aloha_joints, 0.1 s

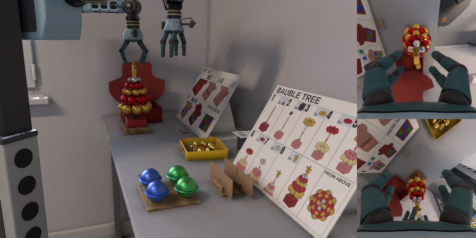R joints 96 51 -95 97 -86 89 41, 500 -233 1111, 0 0 -100, -100 -9 0, 100, tips 19 -58 131, 19 58 131, -19 58 131, -19 -58 131. L joints 89 6 -93 75 -90 87 -156, 483 -41 1076, 0 0 -100, -70 71 0, 56, tips 19 37 131, 19 -36 131, -19 -36 131, -19 36 131. Torso joints 828. Base. Camera -596 -904 1168, 83 49 -25, 51 -86 0
[1.560, 0.099, -1.615, 1.311, -1.572, 1.520, -2.725, 0.51, 0.019, 0.037, 0.131, 0.019, -0.036, 0.131, -0.019, -0.036, 0.131, -0.019, 0.036, 0.131, 1.676, 0.888, -1.653, 1.691, -1.505, 1.561, 0.714, 0.89, 0.019, -0.058, 0.131, 0.019, 0.058, 0.131, -0.019, 0.058, 0.131, -0.019, -0.058, 0.131, 0.828, 0.000, 0.000, 0.000]

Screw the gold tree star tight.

[1.619, 0.145, -1.571, 1.339, -1.527, 1.584, -2.742, 0.53, 0.019, 0.038, 0.131, 0.019, -0.037, 0.131, -0.019, -0.038, 0.131, -0.019, 0.038, 0.131, 1.676, 0.888, -1.652, 1.691, -1.505, 1.561, 0.715, 0.90, 0.019, -0.058, 0.131, 0.019, 0.058, 0.131, -0.019, 0.058, 0.131, -0.019, -0.057, 0.131, 0.828, 0.000, 0.000, 0.000]
